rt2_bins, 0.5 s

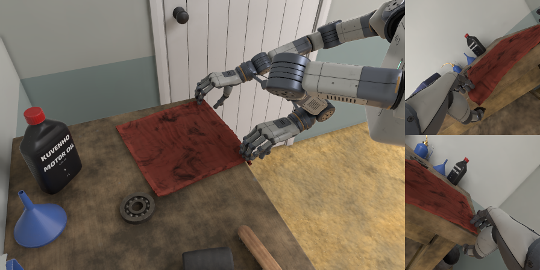R 560 -118 5, 44 26 -86, 74 44 51, 53, tips 15 13 124, 21 81 126, 4 81 126, -13 81 122, -28 83 109. L 374 83 8, 37 33 -87, -72 -49 -49, 56, tips 15 -11 124, 21 -82 126, 4 -82 126, -12 -83 122, -27 -85 109. Camera 346 736 661, 20 -71 -67, -96 -27 0

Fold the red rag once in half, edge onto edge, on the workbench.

0 131 130 121 128 128 128 115 128 128 128 128 128 128 128 128 128 128 128 128 128 128 128 130 130 123 128 128 128 105 128 128 128 128 128 128 128 128 128 128 128 128 128 128 128
